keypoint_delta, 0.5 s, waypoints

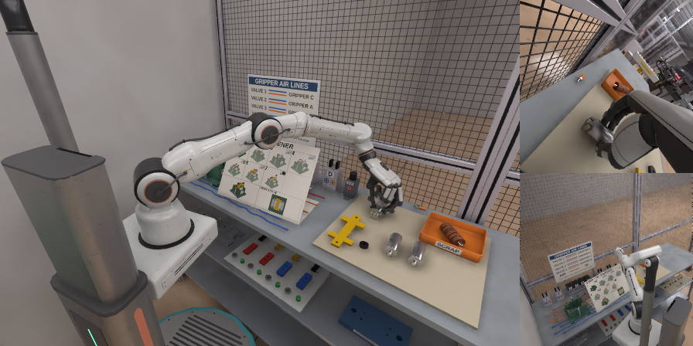R 462 598 869, -11 98 -14, 78 0 -63, 31, tips 22 45 176, 34 97 177, 9 96 177, -14 57 87, -30 57 79. Base. Camera 640, -1 45 89, 100 2 0

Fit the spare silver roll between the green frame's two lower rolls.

R501486500512500491489499509t505543481i498479494m499477491r500502493l499502494 B500500500
